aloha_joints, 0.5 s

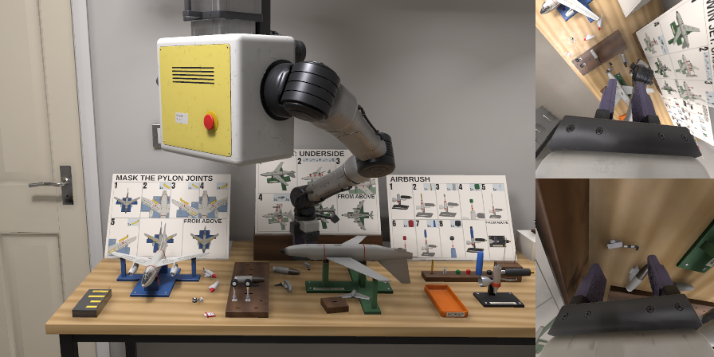R joints 63 -5 -117 71 -111 60 -73, 406 100 68, 1 0 -100, -32 -95 0, 65. L joints 124 30 -105 137 116 -86 14, 301 128 512, -2 26 -97, 100 10 0, 27. Torso joints 692. Base. Camera -791 -967 643, 68 70 -21, 72 -69 0
[2.159, 0.526, -1.837, 2.390, 2.030, -1.504, 0.245, 0.28, 1.106, -0.081, -2.038, 1.247, -1.936, 1.055, -1.276, 0.69, 0.692, 0.000, 0.000, 0.000]

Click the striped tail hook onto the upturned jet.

[2.159, 0.526, -1.837, 2.390, 2.030, -1.503, 0.245, 0.28, 1.024, -0.118, -2.054, 1.092, -1.928, 0.998, -1.363, 0.69, 0.692, 0.000, 0.000, 0.000]
